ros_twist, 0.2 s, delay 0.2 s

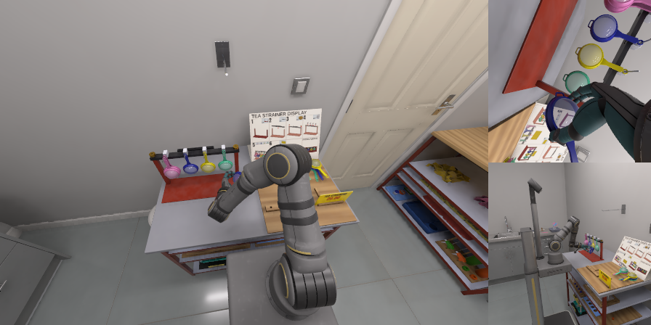R 470 113 947, 50 -77 -41, 85 52 6, 65, tips 13 3 105, 18 79 106, 3 81 105. Base. Head -8 47. Camera 18 148 1554, 67 -9 -73, -14 -99 0

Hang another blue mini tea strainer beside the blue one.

twist: {linear: {x: -0.020, y: 0.209, z: 0.013}, angular: {x: -0.80, y: 0.02, z: 1.04}}
gripper: {position: 0.050}
thumb: {thumb_x: 0.000, thumb_y: 0.000, thumb_z: 0.000}
index: {index_x: 0.000, index_y: 0.000, index_z: 0.000}
middle: {middle_x: 0.000, middle_y: 0.000, middle_z: 0.000}
cmd_vel: {linear: {x: 0.000, y: 0.000}, angular: {z: 0.00}}
head: {pan: 0.00, tilt: 0.00}
